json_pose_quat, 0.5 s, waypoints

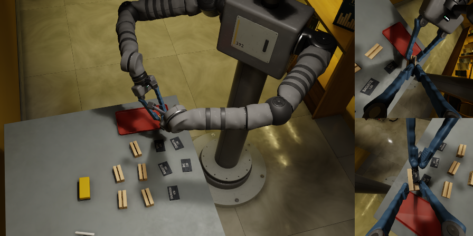R 474 -190 133, 6 59 -80, 99 -10 0, 28. L 502 -138 180, -44 -46 -77, -89 13 43, 2. Camera 1320 379 1443, -53 -30 -79, -56 83 6
{"right": {"position": [0.474, -0.190, 0.133], "rotation": [0.212, -0.705, -0.635, -0.233], "gripper": 0.028}, "left": {"position": [0.502, -0.138, 0.180], "rotation": [0.337, 0.660, -0.671, 0.010], "gripper": 0.002}}

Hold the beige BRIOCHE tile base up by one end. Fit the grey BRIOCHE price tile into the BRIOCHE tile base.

{"right": {"rotation": [0.212, -0.705, -0.635, -0.234], "gripper": 0.000}, "left": {"position": [0.499, -0.149, 0.170], "rotation": [0.339, 0.660, -0.670, 0.011], "gripper": 0.000}}
